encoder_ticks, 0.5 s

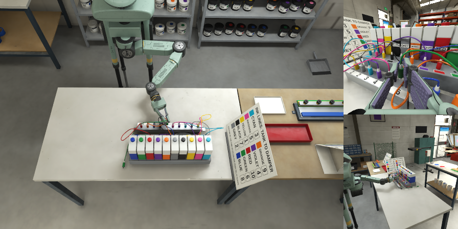R joints -92 92 98 130 2 -61 85, 775 260 99, 92 38 -10, 39 -92 0, 12. Torso joints 610. Base. Camera 1517 228 1434, -51 4 -86, 4 100 3
1003,3092,3168,3532,2065,1353,3013,12,610,0,0,2048

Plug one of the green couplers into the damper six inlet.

1006,3090,3170,3531,2068,1351,3013,0,610,0,0,2048
